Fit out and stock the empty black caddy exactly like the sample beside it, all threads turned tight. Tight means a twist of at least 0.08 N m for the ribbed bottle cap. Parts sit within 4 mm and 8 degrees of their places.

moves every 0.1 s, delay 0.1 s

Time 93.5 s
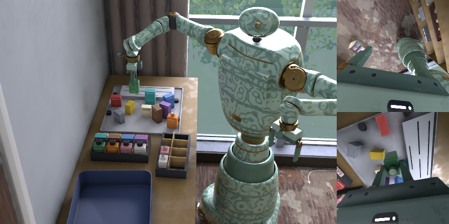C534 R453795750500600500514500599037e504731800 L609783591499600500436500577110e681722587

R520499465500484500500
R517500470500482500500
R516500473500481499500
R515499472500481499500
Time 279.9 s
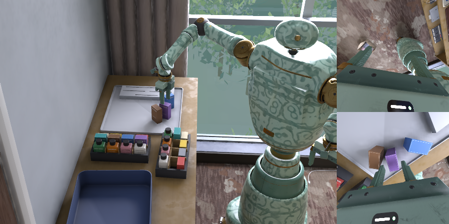C534 R493811725501600500554500584045e539728773 L642783562499600500435499576110e715722559

R501511500
R500503500501500500500
hold
hold
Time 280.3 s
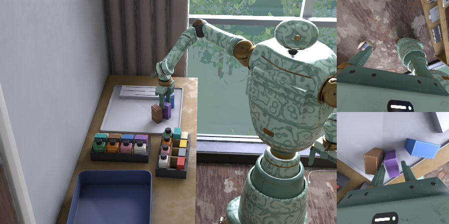C534 R493816726501600501555499584045e538729772 L642783562499600500435499576110e715722559

hold
R501500500500500500482
hold
hold
R500499500
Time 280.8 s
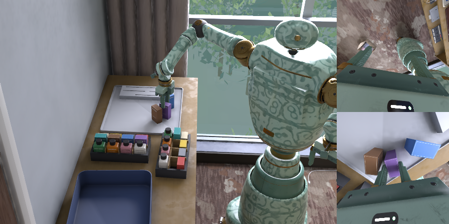C534 R493816726501600501555499584030e538730772 L642783562499600500435499576110e715722559

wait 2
R500494500
R500483500
R501470501
R501457501
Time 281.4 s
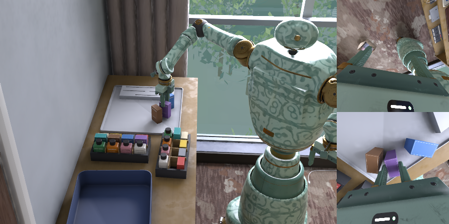C534 R493813725501600501555499584030e538728772 L642783562499600500435499576110e715722559

R501451497
R501451492e504498503
R502462480500498500500
R503479465500495500500
